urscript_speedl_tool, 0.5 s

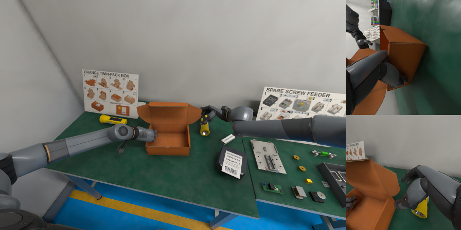R 154 507 518, -74 67 -1, 0 1 100, 59, tips 17 9 124, 27 85 125, 6 85 125, -16 85 121. L -133 605 467, 2 74 67, -99 -7 11, 4, tips 17 -36 123, 24 -58 123, 6 -56 124, -13 -54 120. Base. Head 9 43. Camera 1443, 0 68 73, 100 0 0

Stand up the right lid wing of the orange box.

speedl(in_tool([0.008, -0.010, 0.006, -0.01, 0.00, -0.01]), a=5) # right
rq_move(97) # right
set_thumb([0.000, 0.000, 0.000]) # right
set_index([0.000, 0.000, 0.000]) # right
set_middle([0.000, 0.000, 0.000]) # right
set_ring([0.000, 0.000, 0.000]) # right
speedl(in_tool([0.000, 0.000, 0.000, 0.00, 0.00, 0.00]), a=5) # left
rq_move(255) # left
set_thumb([0.000, 0.000, 0.000]) # left
set_index([0.000, 0.000, 0.000]) # left
set_middle([0.000, 0.000, 0.000]) # left
set_ring([0.000, 0.000, 0.000]) # left
set_base([0.000, 0.000, 0.000])
set_head([0.00, 0.00])
